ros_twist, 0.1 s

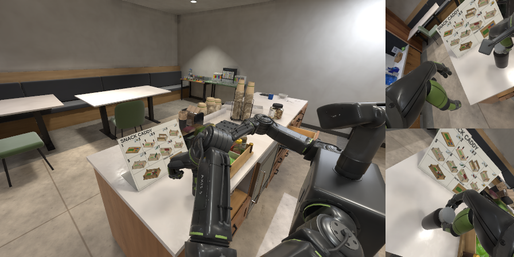R 516 79 371, 0 0 -100, 100 -5 0, 35, tips 15 21 124, 24 71 125, 6 71 125, -10 41 57, -21 41 52. L 424 290 501, 0 1 -100, -100 0 0, 71, tips 15 -4 125, 24 -90 126, 7 -90 125, -10 -41 66, -22 -39 59. Base. Camera 154 604 888, 56 -71 -43, -78 -63 4

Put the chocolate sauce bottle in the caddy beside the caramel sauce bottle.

right_twist: {linear: {x: 0.013, y: -0.067, z: 0.165}, angular: {x: 0.00, y: 0.00, z: 0.00}}
right_gripper: {position: 0.020}
right_thumb: {thumb_x: 0.000, thumb_y: 0.030, thumb_z: -0.020}
right_index: {index_x: 0.000, index_y: -0.010, index_z: -0.010}
right_middle: {middle_x: 0.000, middle_y: -0.020, middle_z: -0.010}
right_ring: {ring_x: 0.000, ring_y: 0.000, ring_z: 0.000}
right_little: {little_x: 0.000, little_y: 0.000, little_z: 0.000}
left_twist: {linear: {x: 0.000, y: 0.000, z: 0.000}, angular: {x: 0.00, y: 0.00, z: 0.00}}
left_gripper: {position: 0.071}
left_thumb: {thumb_x: 0.000, thumb_y: 0.000, thumb_z: 0.000}
left_index: {index_x: 0.000, index_y: 0.000, index_z: 0.000}
left_middle: {middle_x: 0.000, middle_y: 0.000, middle_z: 0.000}
left_ring: {ring_x: 0.000, ring_y: 0.000, ring_z: 0.000}
left_little: {little_x: 0.000, little_y: 0.000, little_z: 0.000}
cmd_vel: {linear: {x: 0.000, y: 0.000}, angular: {z: 0.00}}
